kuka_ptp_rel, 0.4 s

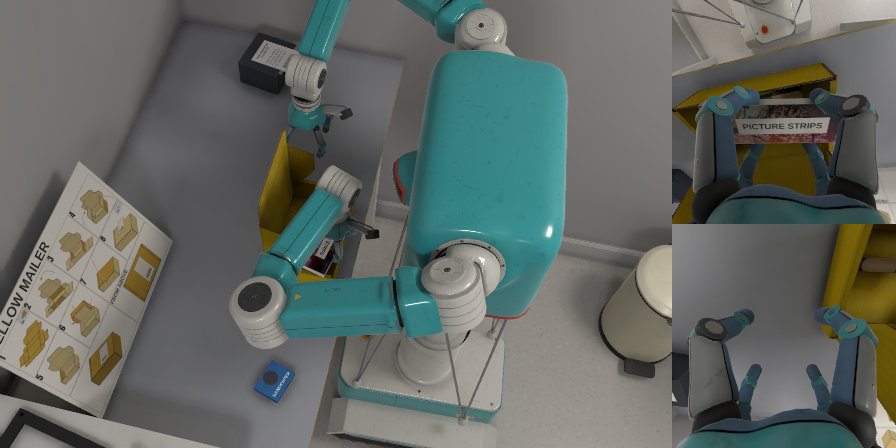R joints 84 58 -94 120 84 -68 34, 377 -203 927, 0 0 -100, 71 71 0, 86, tips 0 -49 123, 50 0 123, 0 50 123, -50 0 123. L joints 73 27 -81 124 66 -88 51, 282 42 913, 8 -4 -100, -49 87 -8, 73, tips 0 44 123, 43 0 123, 0 -42 123, -41 0 123. Torso joints 494. Base. Camera 151 814 2283, 8 -51 -86, -98 -18 2

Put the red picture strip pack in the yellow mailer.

R: GRIP(86.0)
L: PTP_REL {A1 1.55, A2 -8.43, A3 1.93, A4 -11.16, A5 1.70, A6 -2.77, A7 7.76}
L: GRIP(58.3)
